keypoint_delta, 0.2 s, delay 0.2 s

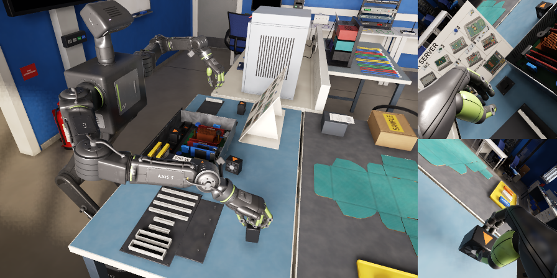R 152 652 535, 20 98 -3, 97 -20 -15, 34, tips 15 21 124, 24 70 125, 6 70 125, -10 41 57, -22 41 51. L 45 553 1327, 1 100 0, -84 1 54, 13, tips 15 -33 125, 24 -61 125, 7 -61 125, -10 -40 66, -22 -39 60. Base. Camera 745, 2 56 83, 100 -3 0

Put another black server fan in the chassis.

R450471565516496508483501549t501516496i499492498m500491497r499502499l500500500 L500500500500500500500500500t500500500i500500500r500500499l500500500 B500500500
